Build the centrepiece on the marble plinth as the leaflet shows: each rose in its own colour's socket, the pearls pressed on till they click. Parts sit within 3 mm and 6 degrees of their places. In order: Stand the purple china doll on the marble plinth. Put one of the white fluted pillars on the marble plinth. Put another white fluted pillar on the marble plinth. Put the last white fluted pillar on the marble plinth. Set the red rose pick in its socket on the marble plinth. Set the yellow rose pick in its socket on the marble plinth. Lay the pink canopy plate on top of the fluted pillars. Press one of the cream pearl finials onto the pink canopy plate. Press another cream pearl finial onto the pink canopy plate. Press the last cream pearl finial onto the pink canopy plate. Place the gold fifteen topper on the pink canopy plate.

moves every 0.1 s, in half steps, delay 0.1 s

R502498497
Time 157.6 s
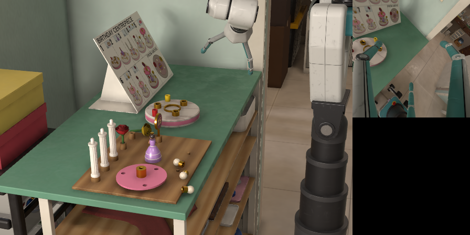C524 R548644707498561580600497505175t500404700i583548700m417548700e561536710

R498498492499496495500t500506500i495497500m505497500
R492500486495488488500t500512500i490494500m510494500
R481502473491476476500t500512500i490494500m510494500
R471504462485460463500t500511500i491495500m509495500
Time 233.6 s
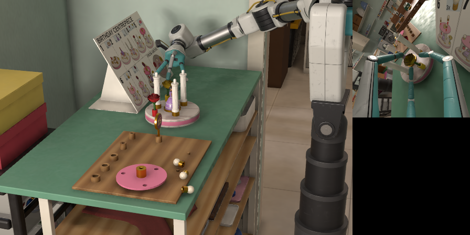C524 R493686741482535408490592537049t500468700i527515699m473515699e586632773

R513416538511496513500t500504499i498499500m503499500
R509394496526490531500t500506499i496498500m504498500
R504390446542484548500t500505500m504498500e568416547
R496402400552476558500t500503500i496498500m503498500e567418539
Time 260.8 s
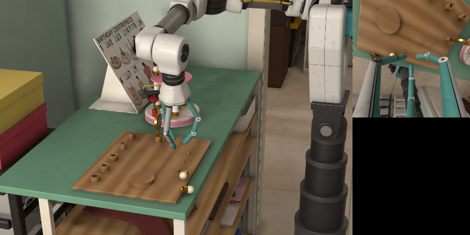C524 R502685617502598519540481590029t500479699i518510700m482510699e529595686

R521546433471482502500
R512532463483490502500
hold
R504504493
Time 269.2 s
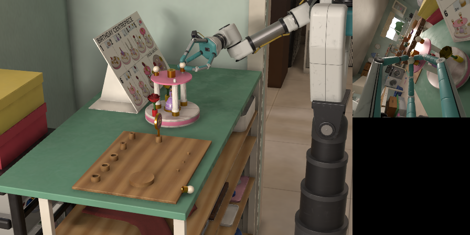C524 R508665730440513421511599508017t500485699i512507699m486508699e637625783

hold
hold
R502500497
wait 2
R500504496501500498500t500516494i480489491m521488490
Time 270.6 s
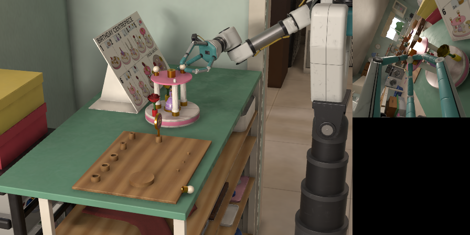C524 R508667730440512421510599507016t500482699i512503698m487504697e636627782

hold
Ri468485484
Rt500533487i467484483
R502512497t500534486i466484482m535484482
R502506497
R502500497t500526491i474488488m527488488
R502498497t500509498i491496497m509496497
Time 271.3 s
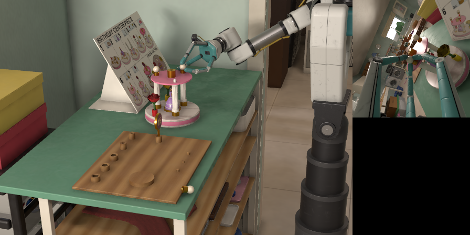C524 R508667730440512421510599507016t500482699i512503698m487504697e636627782

R500496496t500499500i501500500m499500500
R500496496t500498500i501500500m499500500
Rt500498500i501501500m499501500
Rt500498500i501501500m499501500
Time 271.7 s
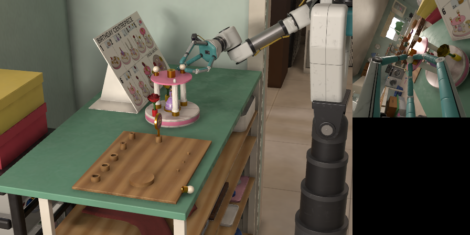C524 R508667730440513421511599508021t500480699i514504699m485505698e636626782

Rt500498500i502501500m498501500
hold
Rt500501500i504504500m498503500
Rt500501500i504505500m498504501
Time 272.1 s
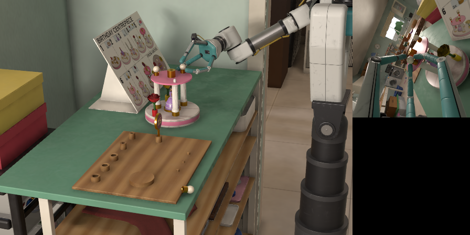C524 R508666730440513421511599508025t500478699i516505699m483506698e636626782

Rm498504501
Rt500499500i502504501
R501498498i502504501
Ri502505501
hold
Ri502505501
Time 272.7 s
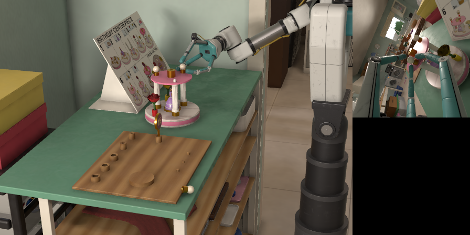C524 R508666730440513421511599508030t500478699i519508699m481510699e636626782

Ri502505501
R503498499
R514496513i502506501
R526486527
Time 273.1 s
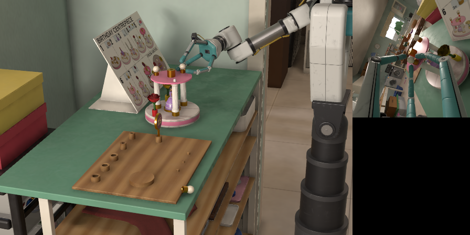C524 R508666730440513421511599508031t500478699i520509699m481510699e637626782

R539460532503500499500i501505501
R549432519508500498500t500501500i499501500m501500500
R545424466521498496500t500505499i492493497m507496498
R536432407531498495500t500514496i481486493m518490494
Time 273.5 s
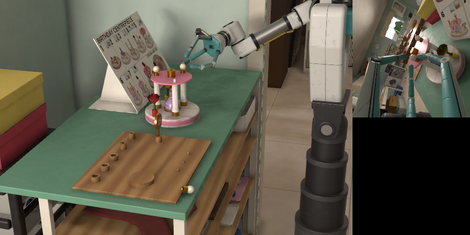C524 R513662735440514421511599509033t500478699i521514700m481510699e641621783

R522456360538496494500t500502500i497497499m503499500
R513478339541496494500t500495502i507504503m492505503
R508496331541496494500
R505506329541496494500
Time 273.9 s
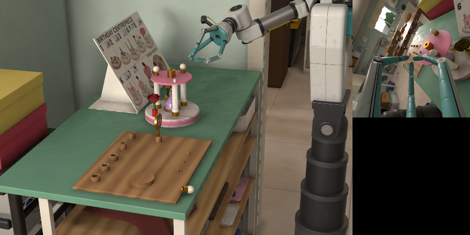C524 R517655717442531425515595528019t500482699i513508698m487507698e646614783

R502516330541494494500t500499500e410512512
R500522331539494493500
R497528331540492491500
R496532333540492491500
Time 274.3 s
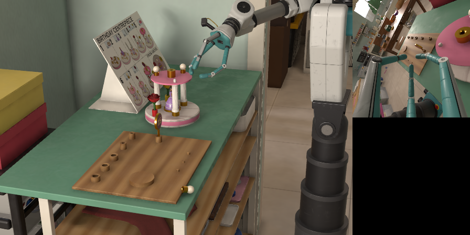C524 R518658691446549432517586548029t500479699i518511700m482511700e633617784

R494536336540494491500
R491536337537494492500
R491538337537494492500
R489538336537494492500e258492386
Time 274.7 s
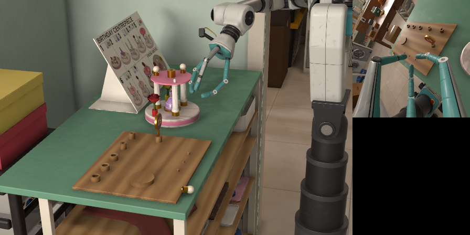C524 R518665665452564440518574565029t500479699i518511700m482511700e600616781

R490542334536494491500e268490357
R493544334536492491500e287488334
R493546334534492490500e312490314
R495550335534490490500
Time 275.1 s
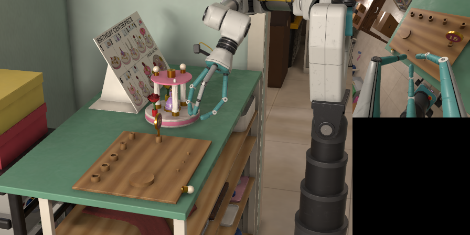C524 R516674636459579454518557581029t500479699i518511700m482511700e554615753

R493552334534490490500
R494556336532488489500
R492558343529490489500
R493560354527490490500
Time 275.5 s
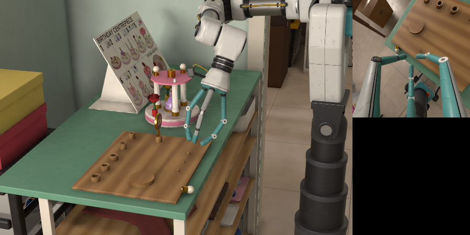C524 R515683614466587466516542589029t500479699i518511700m482511700e537615727

R493554382520492493500
R492546414514494496500
R494530450508496498500
hold
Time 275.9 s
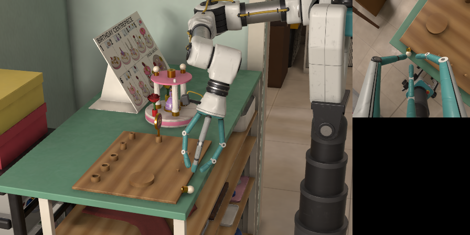C524 R514692595472593476514529595029t500479699i518511700m482511700e530617701

hold
hold
hold
hold
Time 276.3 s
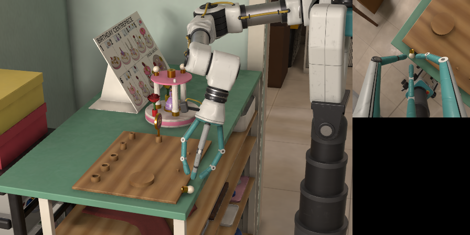C524 R513694592473593477513527595029t500479699i518511700m482511700e530618697

hold
hold
hold
R502500501
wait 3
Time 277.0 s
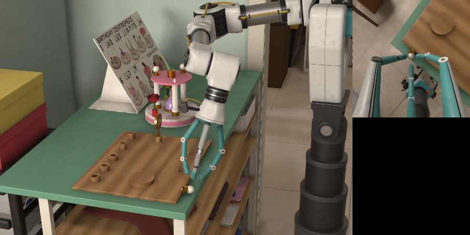C524 R513694593473593477513527595029t500479699i518511700m482511700e530618697

hold
R499510497
R494522494
R489536491
R488544488t500501500i498499500m502499500
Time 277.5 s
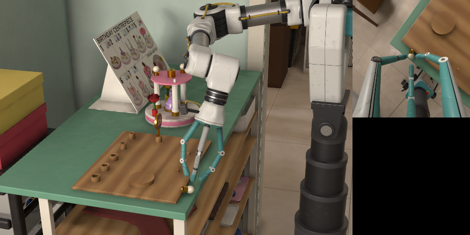C524 R513697592473593477513527595029t500479699i518511700m482511700e530619697

R490542489i499500500m501500500
R492534490
R495520493
Rt500499500
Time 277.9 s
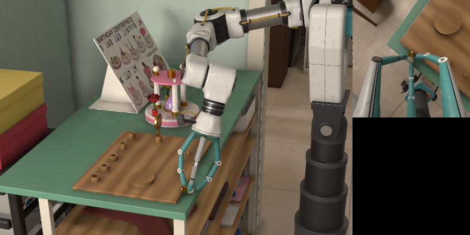C524 R511703591473593477513527595027t500480699i517510700m483510700e531623695

hold
Rt500503500i498498500m502498500
Rt500505500i496497500m504497500
hold
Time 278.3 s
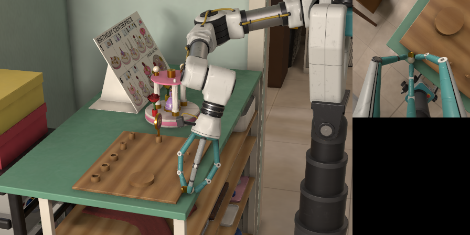C524 R511704591473593477513527595022t500483699i515509700m485509700e531623695

Rt500503499i496497499m504497499
Rt500507497i490494496m510494496
Rt500512496i485491494m515491494
Ri485492494m515492494
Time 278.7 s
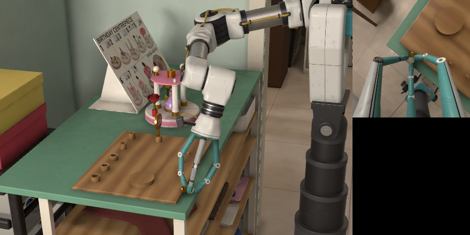C524 R511704590473593477513527595016t500486698i512507699m487508699e531623695

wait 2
R502482501502500501500
R500464507504498500500
R499442534518488506500
R498430563534478509500
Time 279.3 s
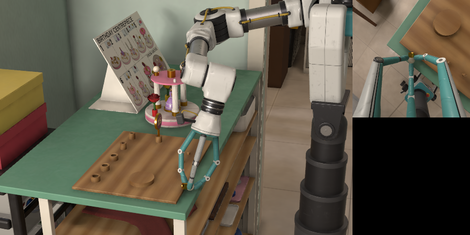C524 R510701591472594478512526596016t500486698i512507699m487508699e531622695

R496426595551466511500
R494426613561460510500
R493430623569456508500
R492434628571456505500
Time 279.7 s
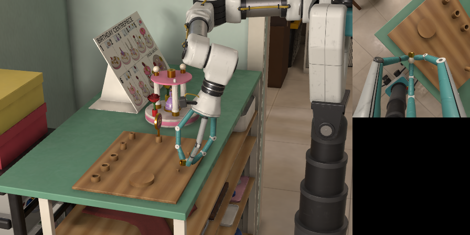C524 R509688610468595501490495599016t500486698i512507699m487508699e529603696

R491438629573456501500
R491442629574456497500
R491446629574458492500
R491448629575458491500
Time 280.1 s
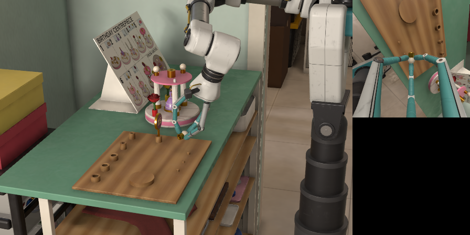C524 R507680630465590526469462588016t500486698i512507699m487508699e530592696

R490450631575460486500
R490452631575462483500
R490456631577466480500e519428488
R489458633576468477500e523422476
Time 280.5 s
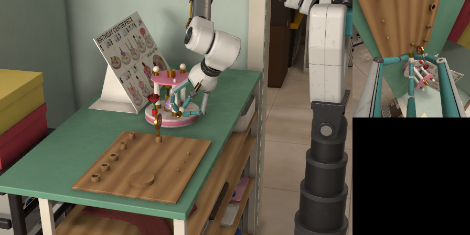C524 R505670656462574555447433552016t500486698i512507699m487508699e533578696

R492462632576472473500
R491464634575474470500
R490468636576478468500
R488472635575480467500
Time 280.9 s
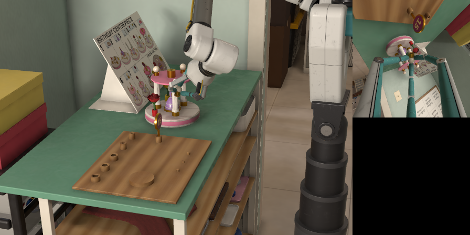C524 R504664676461556573432429518016t500486698i512507699m487508699e535570693

R489476630573484466500
R491484622569488466500
R492496600556492472500
R494506573540496479500e488530500
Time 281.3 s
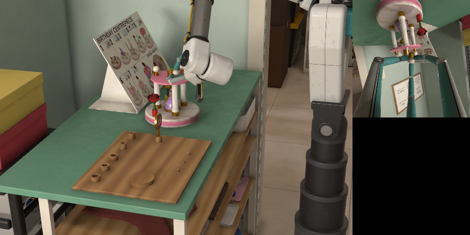C524 R502659699461531587420442485016t500486698i512507699m487508699e536567691

R498508543523498488500e489530507
hold
hold
R501500498503500499500
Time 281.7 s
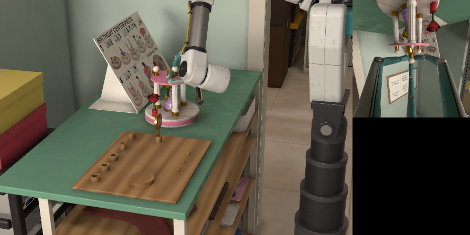C524 R501660706462521590416451476016t500486698i512507699m487508699e535571691

hold
hold
R502498497
hold
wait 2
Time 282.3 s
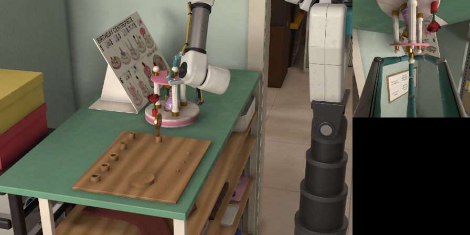C524 R501660706462520590416451476016t500486698i512507699m487508699e534572691

Rt500509497m516492494
R502498497
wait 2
R502500497
R499504497
R499508497
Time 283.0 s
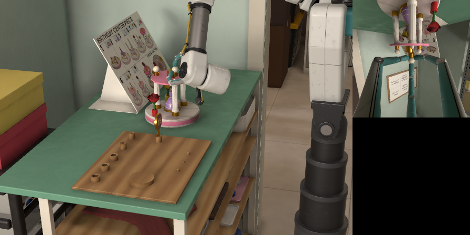C524 R501660706462521590416451476016t500486698i513507699m487508699e534572691

R498510496
R498512496
R499512497
R499512497
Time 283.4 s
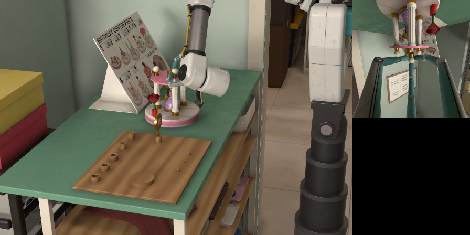C524 R501662706462521590416451476016t500486698i513507699m487508699e534574690

R501512498
R502512497
R502512497
hold
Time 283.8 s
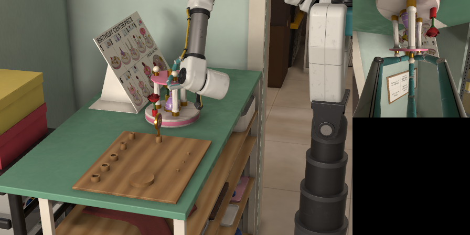C524 R501664706462520590416451476016t500486698i512507699m487508699e533575690

R502504497
hold
R501498498
hold
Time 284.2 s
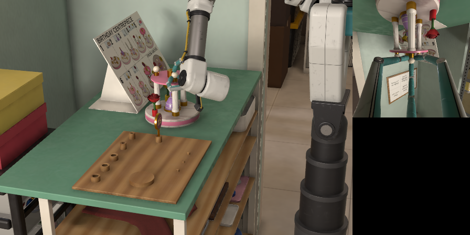C524 R501665706462520590416451476016t500486698i512508699m487508699e533576690

hold
hold
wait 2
R502504497t500514496i478487490m523487490
R502508497t500516494i475486488m526485488
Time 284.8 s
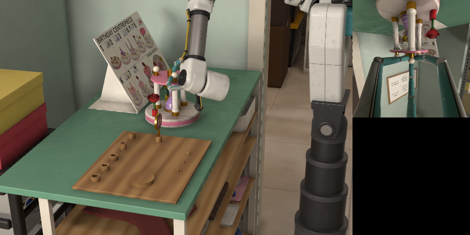C524 R501665706462520590416451476016t500486698i512508699m487508699e533576690

R500512496t500516494
R500514496t500515495i477486489m526486489
R499516497
Rt500515495i476484489m527485488
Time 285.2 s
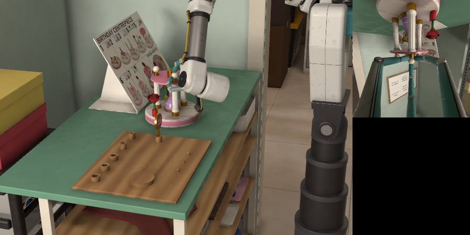C524 R501666706462519591416451476016t500487698i511508698m486509699e533577689

R501514498
Rt500513496i478484489m527485488
hold
Rt500513495i480485491m525485490
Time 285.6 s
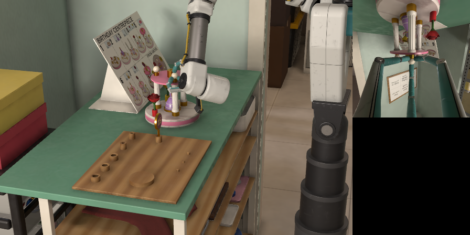C524 R501666706462519591416451475016t500489698i510509699m485510699e533578689

Ri481485491m524485490
Rt500512495i482485491
R498510499t500511496
R498504499t500512495i481484490m525484489
R498498499t500510497i485488493m520488493
R498494499t500503499i495496498m507496498
R501494498t500499500i500501500m499501500
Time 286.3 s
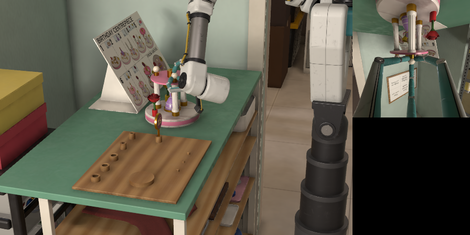C524 R501666706462520590416451476017t500488697i510509699m485510699e533577689

R501494498i501501500m498501501
Rt500499499i501501499m497501500
Rt500498500i501501500m497501500
Rt500496500i502502500m497502500
